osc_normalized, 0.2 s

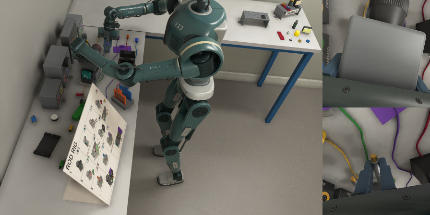R 429 -266 49, 14 40 -91, -94 34 0, 13. L 519 -104 103, -15 -41 -90, -94 35 0, 82. Base. Camera 402 1107 1226, -15 -62 -77, -99 12 10

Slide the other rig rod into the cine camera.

[-0.017, -0.054, -0.009, -0.011, -0.003, 0.004, 0.49, 0.004, 0.016, 0.001, 0.000, 0.000, 0.000, -0.25, 0.000, 0.000, 0.000]
